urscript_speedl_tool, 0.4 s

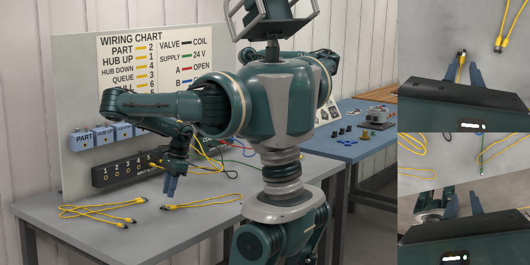R 218 446 1959, 19 96 -18, 67 0 74, 28. L -107 663 1702, -23 97 -12, -44 0 90, 28. Base. Camera 723, 0 26 97, 100 1 0

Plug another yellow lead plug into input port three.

speedl(in_tool([0.000, 0.000, 0.000, 0.00, 0.00, 0.00]), a=5) # right
rq_move(191) # right
speedl(in_tool([0.030, -0.001, 0.027, 0.00, 0.00, 0.01]), a=5) # left
rq_move(227) # left
set_base([0.000, 0.000, 0.000])
